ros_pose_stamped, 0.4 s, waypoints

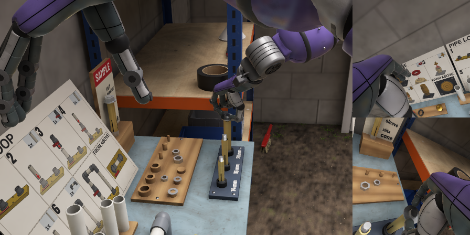R 357 -562 111, 2 -2 -100, 56 -83 3, 16, tips 17 25 107, 17 67 108, 6 45 65, -10 41 58. L 603 4 448, 0 0 -100, -100 0 0, 96, tips 15 12 123, 21 -106 124, 4 -106 125, -13 -107 122. Base. Camera 527 356 597, -4 -89 -45, -99 8 -7
right_pose: {position: {x: 0.3567, y: -0.5618, z: 0.1115}, orientation: {x: 0.957, y: 0.290, z: 0.004, w: 0.013}}
right_gripper: {position: 0.0157}
right_thumb: {thumb_x: 0.0172, thumb_y: 0.0248, thumb_z: 0.1072}
right_index: {index_x: 0.0175, index_y: 0.0666, index_z: 0.1081}
right_middle: {middle_x: 0.0062, middle_y: 0.0446, middle_z: 0.0649}
right_ring: {ring_x: -0.0098, ring_y: 0.0414, ring_z: 0.0576}
left_pose: {position: {x: 0.6025, y: 0.0036, z: 0.4483}, orientation: {x: 0.707, y: -0.707, z: -0.001, w: 0.001}}
left_gripper: {position: 0.0960}
left_thumb: {thumb_x: 0.0150, thumb_y: 0.0120, thumb_z: 0.1231}
left_index: {index_x: 0.0211, index_y: -0.1056, index_z: 0.1242}
left_middle: {middle_x: 0.0040, middle_y: -0.1062, middle_z: 0.1253}
left_ring: {ring_x: -0.0126, ring_y: -0.1069, ring_z: 0.1215}
base: {forward: 0.0000, left: 0.0000, turn_left: 0.000}

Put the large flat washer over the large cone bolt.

right_pose: {position: {x: 0.3567, y: -0.5618, z: 0.1055}, orientation: {x: 0.957, y: 0.291, z: 0.004, w: 0.014}}
right_gripper: {position: 0.0007}
right_thumb: {thumb_x: 0.0169, thumb_y: 0.0279, thumb_z: 0.1055}
right_index: {index_x: 0.0183, index_y: 0.0611, index_z: 0.1059}
right_middle: {middle_x: 0.0063, middle_y: 0.0446, middle_z: 0.0648}
right_ring: {ring_x: -0.0097, ring_y: 0.0414, ring_z: 0.0576}
